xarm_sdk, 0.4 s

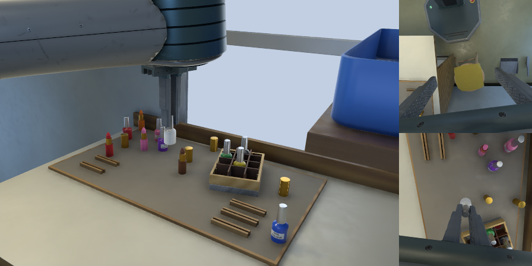R 588 -437 146, 0 0 -100, 93 -37 0, 15. L 354 72 325, 0 0 -100, 0 100 0, 128. Base. Camera -109 -792 419, 87 34 -36, 38 -92 3
right.set_servo_cartesian([588.2, -437.3, 145.8, 179.9, -0.2, 68.0])
right.set_gripper_position(99)
left.set_servo_cartesian([354.3, 72.0, 324.8, 179.9, -0.2, -179.9])
left.set_gripper_position(850)
base.move(0.0, 0.0, 0.0)

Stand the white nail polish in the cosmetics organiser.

right.set_servo_cartesian([572.1, -548.2, 154.2, 179.9, 0.2, 68.0])
right.set_gripper_position(0)
left.set_servo_cartesian([354.4, 72.1, 325.0, 179.9, -0.2, -179.9])
base.move(0.0, 0.1, 0.0)
